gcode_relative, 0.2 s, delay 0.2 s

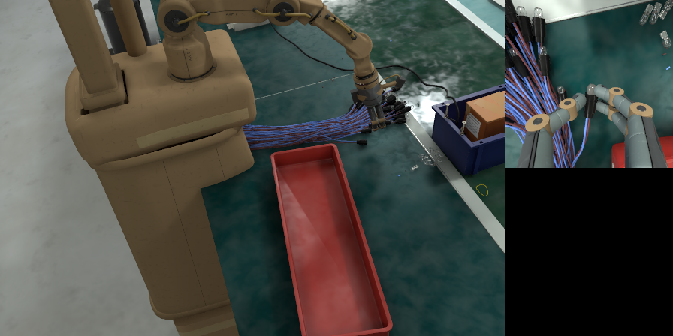R 486 -123 60, 17 -15 -97, -17 -98 12, 8, tips 0 -10 121, 10 12 122, -10 13 123. Camera 16 -1102 970, 9 72 -69, 96 -25 -13

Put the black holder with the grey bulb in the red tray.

G91 G1 X-1.0 Y-1.1 Z27.6 A0.6 B1.6 C-1.2 S0.0
